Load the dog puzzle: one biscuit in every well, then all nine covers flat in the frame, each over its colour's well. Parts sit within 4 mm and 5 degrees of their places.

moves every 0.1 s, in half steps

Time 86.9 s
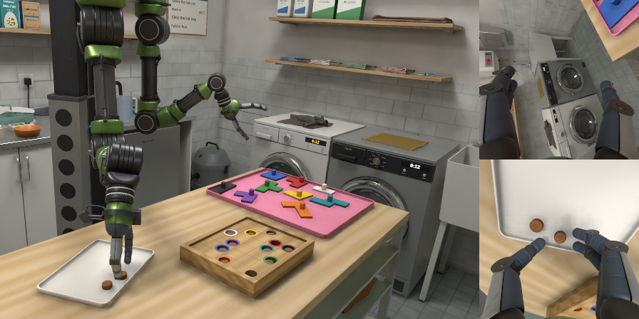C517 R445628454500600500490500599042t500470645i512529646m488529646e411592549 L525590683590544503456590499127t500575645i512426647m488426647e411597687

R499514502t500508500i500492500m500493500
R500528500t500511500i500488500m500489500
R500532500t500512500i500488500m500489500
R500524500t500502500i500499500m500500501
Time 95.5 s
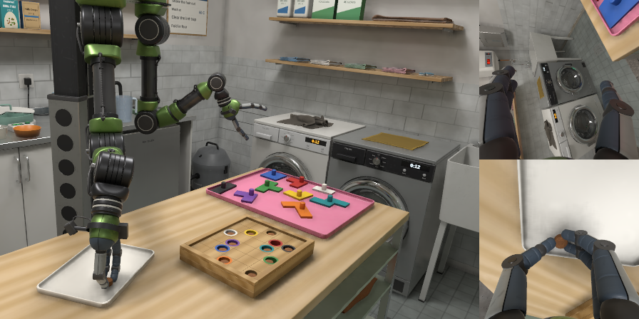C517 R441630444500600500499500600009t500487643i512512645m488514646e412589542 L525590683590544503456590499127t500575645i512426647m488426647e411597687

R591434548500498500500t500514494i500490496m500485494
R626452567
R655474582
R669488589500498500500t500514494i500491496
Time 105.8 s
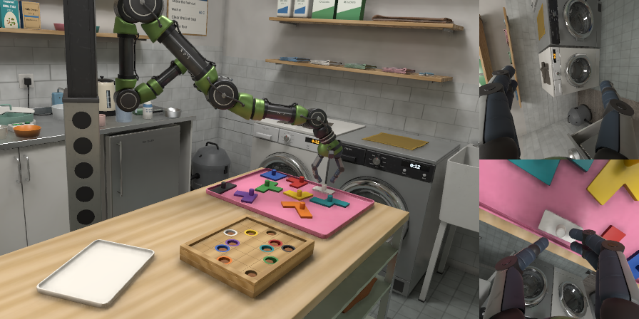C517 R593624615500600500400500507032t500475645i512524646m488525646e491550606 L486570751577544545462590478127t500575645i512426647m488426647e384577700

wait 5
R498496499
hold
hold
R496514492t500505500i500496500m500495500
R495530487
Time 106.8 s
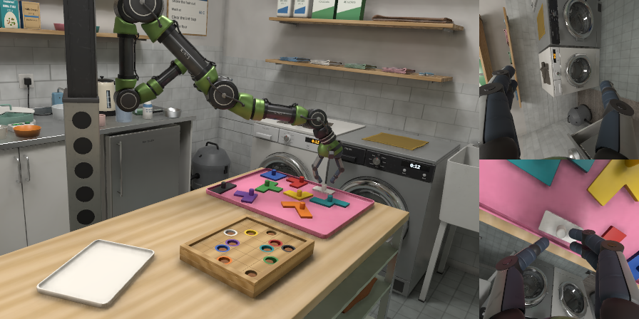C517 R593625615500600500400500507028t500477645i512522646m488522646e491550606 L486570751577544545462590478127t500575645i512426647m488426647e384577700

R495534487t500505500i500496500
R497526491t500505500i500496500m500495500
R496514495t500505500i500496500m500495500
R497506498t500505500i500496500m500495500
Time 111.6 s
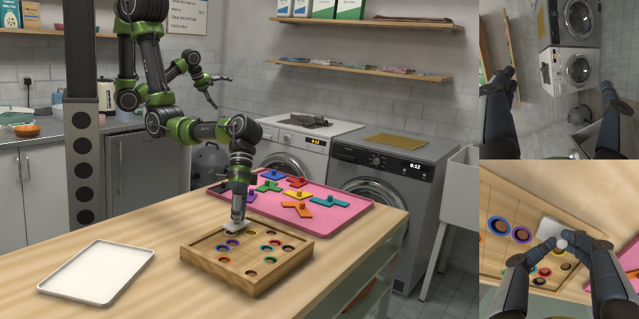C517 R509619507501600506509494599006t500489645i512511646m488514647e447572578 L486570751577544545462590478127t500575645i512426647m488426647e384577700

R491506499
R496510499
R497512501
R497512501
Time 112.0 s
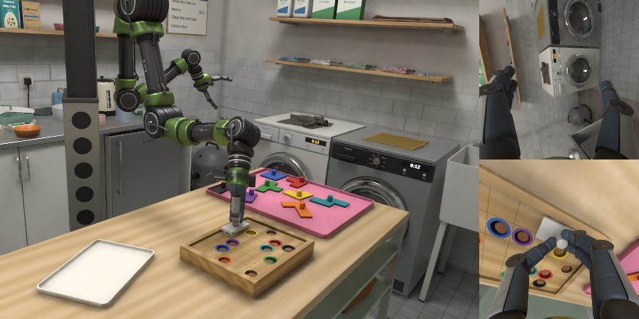C517 R509621506502600505509495599006t500489645i512511646m488514647e446573579 L486570751577544545462590478127t500575645i512426647m488426647e384577700

R496510502
R496508502
hold
R496502502
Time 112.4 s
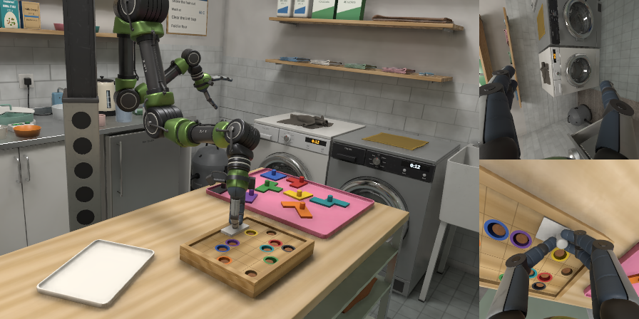C517 R509623506502600505509495599006t500489645i512511646m488513647e446573579 L486570751577544545462590478127t500575645i512426647m488426647e384577700

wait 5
R498500503
hold
hold
Rt500506498i500495498m500492497
Rt500501500i500499500m500499500
Rt500499500i500502500m500502500
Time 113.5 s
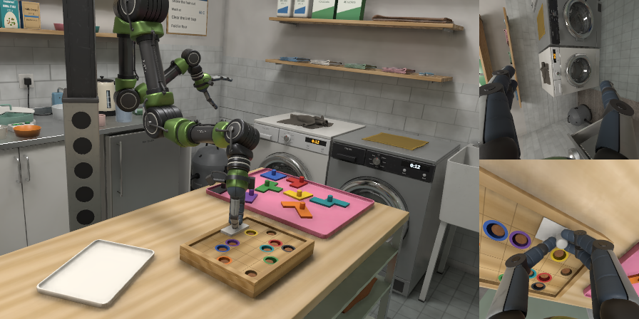C517 R509623507502600505509495599008t500488645i512512646m488514647e446573579 L486570751577544545462590478127t500575645i512426647m488426647e384577700

Rt500498500i500503500m500503500
Rt500497500i500504500m500504500
R497498501t500491500i500508500m500508500
R497486501t500488500i500512500m500510499
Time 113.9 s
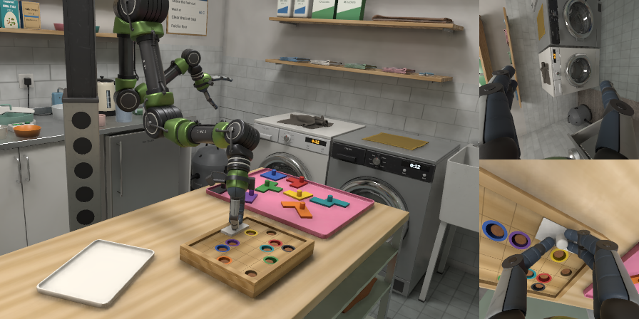C517 R509623507501600505509495599020t500482645i512518646m488520647e446573579 L486570751577544545462590478127t500575645i512426647m488426647e384577700

R497474501i500508500m500506499
R499460504m500503500
R501454513500498500500
R509464540
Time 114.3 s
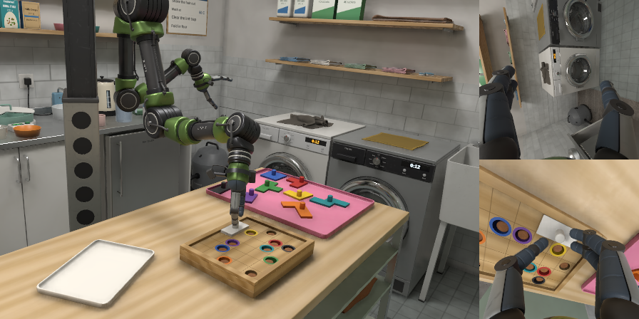C517 R509617508502600505508495600033t500474645i512524646m488525647e446573579 L486570751577544545462590478127t500575645i512426647m488426647e384577700

R518478573500496500500
R530490615497494501500
R540494651497492501500
R545496674497488501500
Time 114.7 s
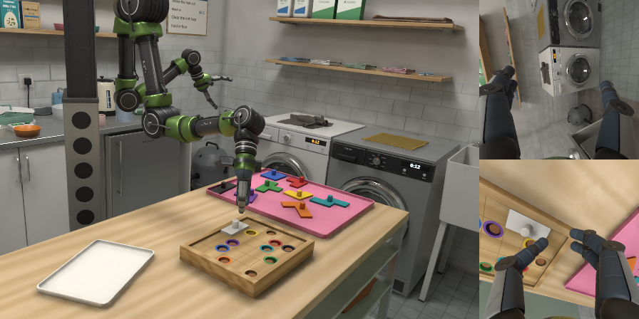C517 R514616525501600504505496600033t500474645i512524646m488525647e443574586 L486570751577544545462590478127t500575645i512426647m488426647e384577700

R549498686500486500500
R550498692500484500500
R550500692500482500500
R550498692500480500500
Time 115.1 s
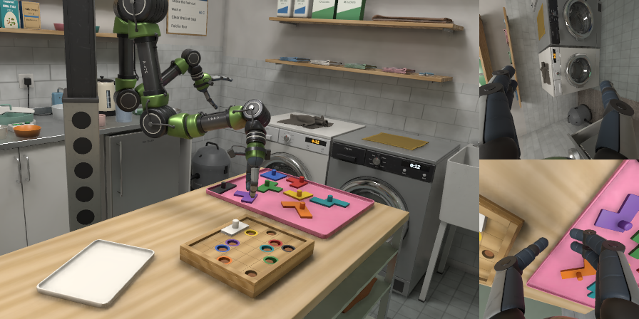C517 R522616554501600503497497600033t500474645i512524646m488525647e440576593 L486570751577544545462590478127t500575645i512426647m488426647e384577700

R550500692500478500500
R551498695500478500500
R551498695500480500500
R551500695500480500500
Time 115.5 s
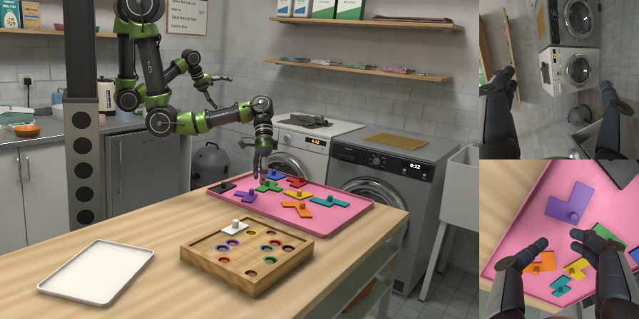C517 R530616584500600502485498599033t500474645i512524646m488525647e442575598 L486570751577544545462590478127t500575645i512426647m488426647e384577700

R552500693498482499500
R552498693498484499500
R552498693500486500500
R551502688500488500500
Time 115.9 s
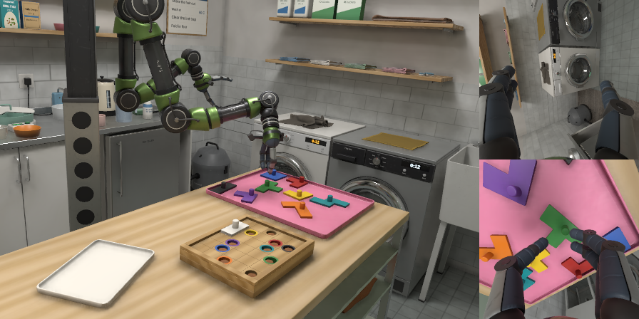C517 R537616610500600500478500597033t500474645i512524646m488525647e451573605 L486570751577544545462590478127t500575645i512426647m488426647e384577700

R548510678500490500500
R541524659500492500500
R534534635
R525540602
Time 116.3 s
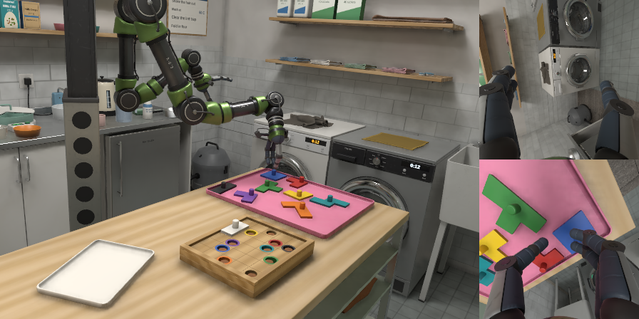C517 R545620639500600499473501596033t500474645i512524646m488525647e462568616 L486570751577544545462590477127t500575645i512426647m488426647e384577700

R516536572501498498500
R509526543
R504516522
hold
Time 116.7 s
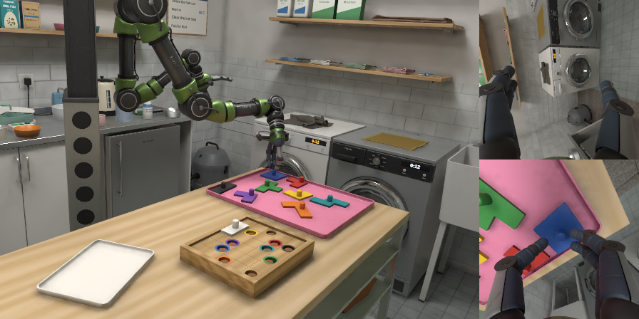C517 R547624646500600499472501596033t500474645i512524646m488525647e466564621 L486570751577544545462590477127t500575645i512426647m488426647e384577700

hold
R500500500
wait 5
R498498496
hold
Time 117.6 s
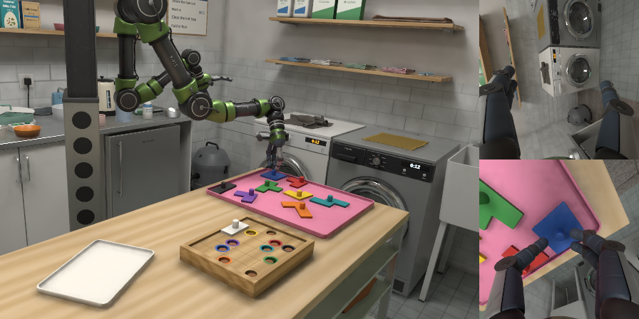C517 R547624646500600500472500596033t500474645i512524646m488525647e467564621 L486570751577544545462590477127t500575645i512426647m488426647e384577700

hold
hold
R499514497t500504500i500497500m500496500
R499530497i500496500m500495500
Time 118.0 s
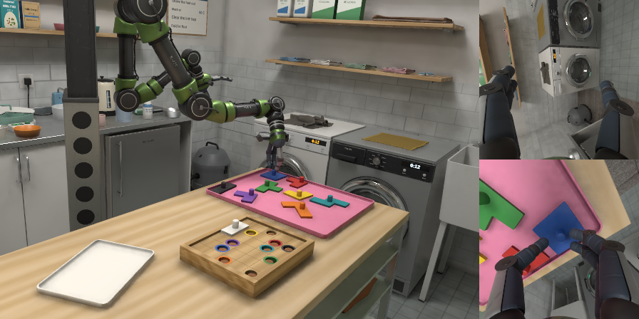C517 R547625646500600500472500596030t500476645i512523646m488523647e467564621 L486570751577544545462590477127t500575645i512426647m488426647e384577700

R499534497t500504500m500495500
R499526497t500504500i500496500m500495500
Rt500504500i500496500m500495500
Rt500504500i500496500m500495500
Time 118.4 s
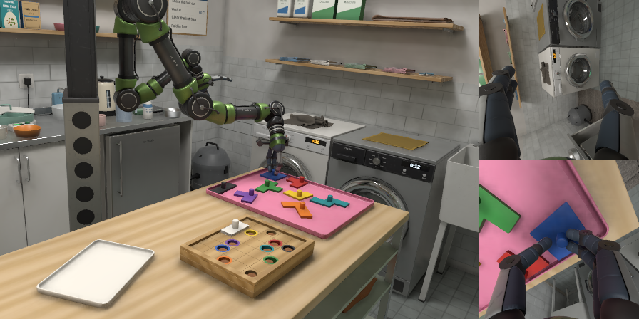C517 R547629645500600500472500596021t500480645i512519646m488518647e467564621 L486570751577544545462590477127t500575645i512426647m488426647e384577700

Rt500504500i500496500m500495500
Rt500504501i500496501m500495500
Rt500504501i500496501m500494500
Rt500505500i500495500m500494500
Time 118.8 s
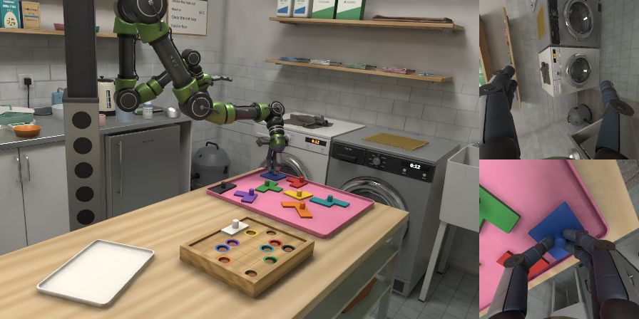C517 R547630645500600500472500596011t500485646i512514647m488512647e467564621 L486570751577544545462590477127t500575645i512426647m488426647e384577700

Rt500501500i500494500m500499500
Rt500503499i500498499m500498499
Rt500511495i500493497m500492496
R498498499t500519491i500488494m500486494
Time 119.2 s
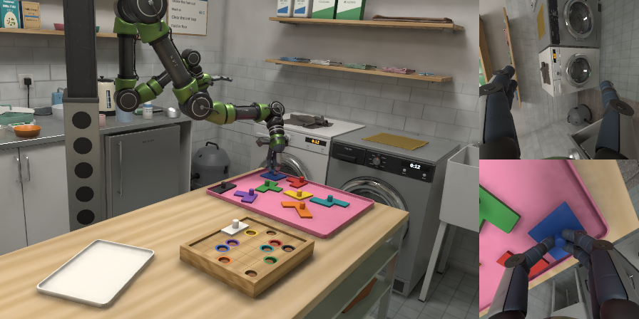C517 R547630645500600500472500596008t500487645i512512647m488511647e467564621 L486570751577544545462590477127t500575645i512426647m488426647e384577700

R498486499
R496470495t500516493i500488495
R490442479
R483420454502498501500i500487495
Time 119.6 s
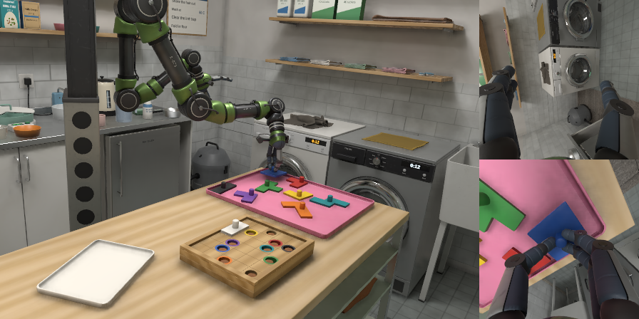C517 R547625644500600500472500596006t500488645i512512647m488510646e466565620 L486570751577544545462590477127t500575645i512426647m488426647e384577700

R471412412502496501500
R459422372502494501500t500516493i500486494m500486494
R447446340502492501500t500518491i500485493m500485493
R441470321t500520490i500483492m500483492
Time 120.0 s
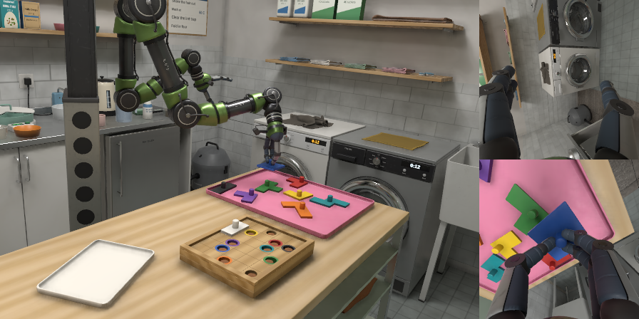C517 R541613625500600501469499595006t500488645i512512646m488510646e458570611 L486570751577544545462590477127t500575645i512426647m488426647e384577700

R438486312t500521490i500482492
R437494309m500483492
R437498309500502500500
R436498311502504501500
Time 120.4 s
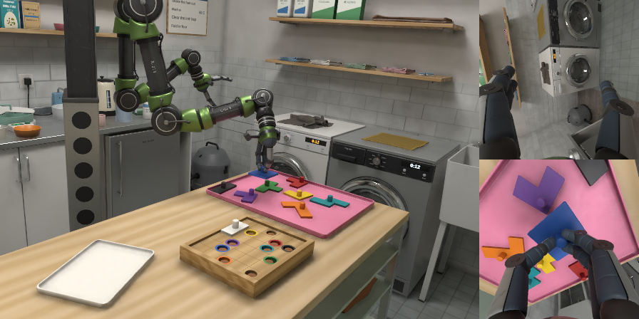C517 R532612596500600502468498595005t500489645i512512646m488510646e444575601 L486570751577544545462590478127t500575645i512426647m488426647e384577700

R436500311502506501500
R436498311500506500500
R435500308500508500500
R435498308500508500500
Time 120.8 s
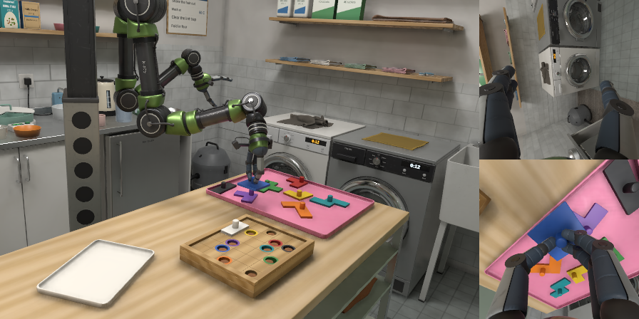C517 R522613566499600504472496596005t500489645i512512646m488510646e436576596 L486570751577544545462590478127t500575645i512426647m488426647e384577700

R437500309500508500500
R437498309500508500500
R437500309
R437498309500504500500
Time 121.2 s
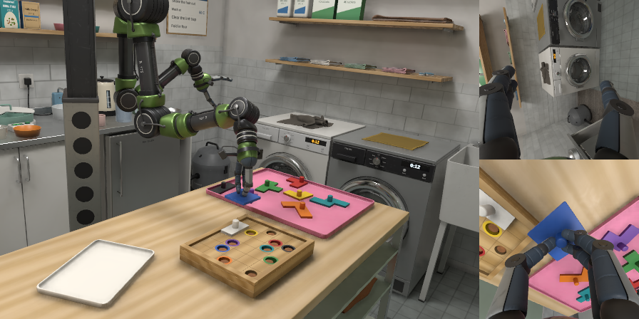C517 R513613536499600505475495597005t500489645i512512646m488510646e435576593 L486570751577544545462590478127t500575645i512426647m488426647e384577700

R438500307
R438498307500498500500
R439498310500496500500
R441500317500494500500
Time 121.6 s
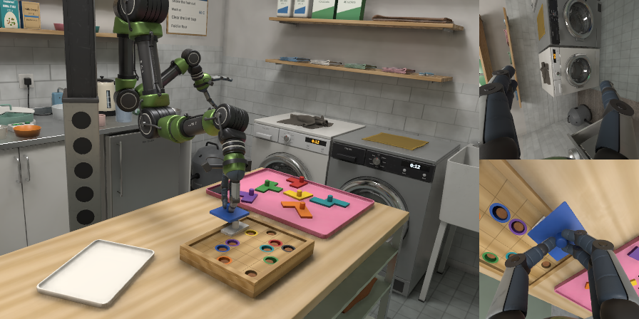C517 R505613511499600506475494597005t500489645i512512646m488510646e440574583 L486570751577544545462590478127t500575645i512426647m488426647e384577700

R444510333500492500500
R451522355500492500500
R462530386500492500500
R472532418
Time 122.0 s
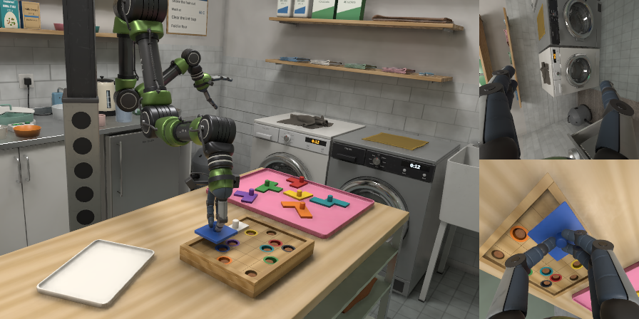C517 R497616485498600507471493595005t500489645i512512646m488510646e444571570 L486570751577544545462590478127t500575645i512426647m488426647e384577700

R482524449
R489514470497498501500
Rt500517492i500483492m500485493
Rt500513495i500486494m500488495
